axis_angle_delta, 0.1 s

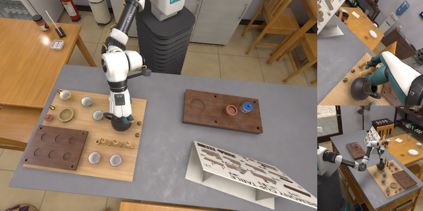R 504 -554 216, 0 -1 -100, 88 -48 1, 13, tips 15 31 124, 25 58 126, 7 61 125, -10 43 56, -22 42 51. Base. Camera 737 -580 791, -32 24 -91, 56 83 3

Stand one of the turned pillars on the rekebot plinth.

position: 1.2 5.9 -0.2; rotation: 0.05 0.02 1.00 10.0; gripper: 0.0; thumb: 0.4 2.9 -1.2; index: -0.4 -1.5 -0.6; middle: -0.1 -1.4 -0.7; ring: 0.0 0.0 0.0; little: 0.0 0.0 0.0
base: 0.0 0.0 0.0
